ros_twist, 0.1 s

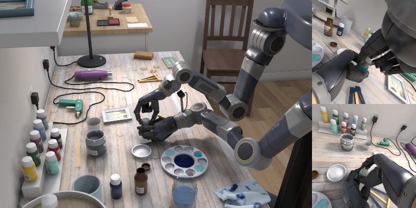R 561 -134 75, 15 31 -94, 90 -43 0, 22, tips 15 29 124, 24 64 125, 5 68 125, -10 40 62, -21 39 56. L 576 -146 34, 77 -50 -41, -57 -81 -8, 7, tips 16 -35 123, 24 -57 124, 6 -56 124, -10 -40 64, -21 -40 58. Camera 693 847 768, -14 -84 -53, -99 16 2

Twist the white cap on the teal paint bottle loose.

right_twist: {linear: {x: 0.000, y: 0.000, z: 0.000}, angular: {x: 0.00, y: 0.00, z: 0.00}}
right_gripper: {position: 0.007}
right_thumb: {thumb_x: 0.005, thumb_y: 0.027, thumb_z: -0.019}
right_index: {index_x: 0.002, index_y: -0.010, index_z: -0.006}
right_middle: {middle_x: 0.000, middle_y: 0.000, middle_z: 0.000}
right_ring: {ring_x: 0.001, ring_y: -0.001, ring_z: -0.015}
right_little: {little_x: -0.003, little_y: 0.002, little_z: -0.009}
left_twist: {linear: {x: 0.000, y: 0.000, z: 0.000}, angular: {x: 0.00, y: 0.00, z: 0.00}}
left_gripper: {position: 0.000}
left_thumb: {thumb_x: 0.007, thumb_y: -0.024, thumb_z: -0.021}
left_index: {index_x: -0.005, index_y: 0.009, index_z: -0.003}
left_middle: {middle_x: 0.000, middle_y: 0.017, middle_z: -0.006}
left_ring: {ring_x: 0.000, ring_y: -0.003, ring_z: -0.011}
left_little: {little_x: 0.009, little_y: 0.000, little_z: -0.014}
